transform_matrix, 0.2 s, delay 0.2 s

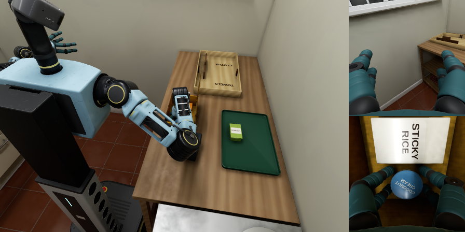R 342 -386 877, 17 2 -99, 9 -100 0, 40, tips 19 -28 131, 19 28 131, -19 33 131, -19 -33 131. L 485 290 1192, 90 -43 -7, -44 -88 -20, 112, tips 19 66 131, 19 -66 131, -19 -66 131, -19 66 131. Base. Camera -442 -549 1679, 70 18 -69, 25 -97 0
right matrix: 0.982 0.087 0.170 0.342 0.086 -0.996 0.016 -0.386 0.170 -0.002 -0.985 0.877; gripper: 0.040; thumb: 0.019 -0.028 0.131; index: 0.019 0.028 0.131; middle: -0.019 0.033 0.131; ring: -0.019 -0.033 0.131
left matrix: -0.024 -0.435 0.900 0.485 -0.212 -0.878 -0.430 0.290 0.977 -0.201 -0.071 1.192; gripper: 0.112; thumb: 0.019 0.066 0.131; index: 0.019 -0.066 0.131; middle: -0.019 -0.066 0.131; ring: -0.019 0.066 0.131
base: 0.000 0.000 0.000

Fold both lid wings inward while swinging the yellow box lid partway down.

right matrix: 0.982 0.087 0.169 0.342 0.086 -0.996 0.017 -0.386 0.170 -0.002 -0.985 0.882; gripper: 0.052; thumb: 0.019 -0.034 0.130; index: 0.019 0.034 0.130; middle: -0.019 0.034 0.131; ring: -0.019 -0.034 0.131
left matrix: -0.025 -0.435 0.900 0.485 -0.212 -0.878 -0.430 0.290 0.977 -0.202 -0.070 1.192
